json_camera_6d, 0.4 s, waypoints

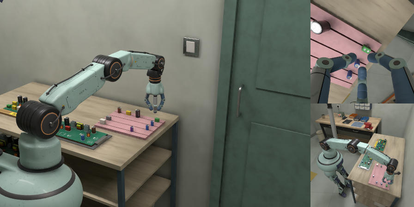R -1 27 2010, 0 91 41, 88 19 -43, 25, tips 0 -21 146, 17 10 147, -17 10 146. Base. Camera 918, 1 -92 -40
{"arm": {"position": [-0.001, 0.027, 2.010], "rotation": [0.474, -0.360, 0.804, 0.881, 0.193, -0.432], "gripper": 0.025, "thumb": [0.000, -0.021, 0.146], "index": [0.017, 0.010, 0.147], "middle": [-0.017, 0.010, 0.146]}, "base": [0.000, 0.000, 0.000]}

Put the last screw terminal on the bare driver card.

{"arm": {"position": [0.009, 0.035, 2.015], "rotation": [0.474, -0.366, 0.800, 0.880, 0.190, -0.435], "gripper": 0.025, "thumb": [0.000, -0.021, 0.146], "index": [0.018, 0.011, 0.146], "middle": [-0.018, 0.010, 0.146]}, "base": [0.000, 0.000, 0.000]}
